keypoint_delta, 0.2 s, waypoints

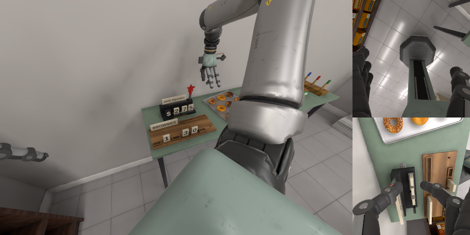R 174 349 640, 2 100 -7, 32 -8 -94, 28, tips 0 -24 145, 23 100 131, 0 22 147, -23 102 129. L -335 228 54, 0 100 0, 67 0 74, 126, tips 0 76 145, 23 -74 147, 0 -74 147, -23 -74 147. Base. Head -48 46. Camera 578, 0 72 69, 100 0 0

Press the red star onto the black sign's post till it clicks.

done
